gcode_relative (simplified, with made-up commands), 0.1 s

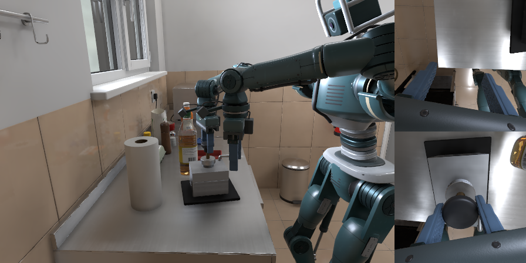R 546 -13 1028, -1 -1 -100, 18 -98 1, 46. L 508 234 1076, -1 1 -100, -36 -93 -1, 70. Base. Camera 675 862 1346, -10 -95 -28, -99 11 -3

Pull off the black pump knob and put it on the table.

T1 G91 G1 X0.0 Y0.0 Z4.0 A0.0 B0.0 C0.0 S36.1
